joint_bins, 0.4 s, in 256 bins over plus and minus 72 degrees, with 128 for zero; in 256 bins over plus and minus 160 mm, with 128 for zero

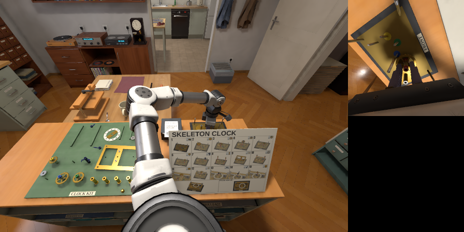R joints -21 98 108 92 83 72 37, 742 -214 53, 0 0 -100, -96 28 0, 21. Torso joints 668. Base. Camera 251 -2 661, 70 -2 -71, -3 -100 0

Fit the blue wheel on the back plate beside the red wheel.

114 137 122 140 122 132 132 57 128 128 128 128
